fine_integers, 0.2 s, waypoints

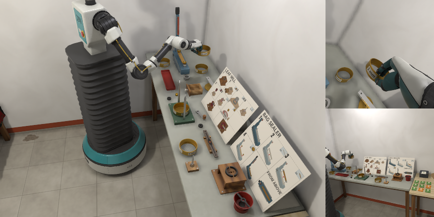R 578 -360 277, 45 3 -89, 89 6 45, 0, tips 15 40 124, 24 55 125, 6 55 125, -10 43 56, -22 42 51. Base. Camera -563 -1674 1215, 42 64 -65, 84 -55 0
57774,-36040,27744,18946,20348,4917,39,1505,3974,12368,2387,5493,12536,599,5532,12548,-997,4332,5556,-2171,4161,5087,0,0,0

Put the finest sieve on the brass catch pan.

57801,-35965,27790,18933,20332,4920,0,1682,5260,11848,2175,4744,12252,565,4745,12109,-1011,4362,5531,-2130,4160,5089,-4195,-921,-1191
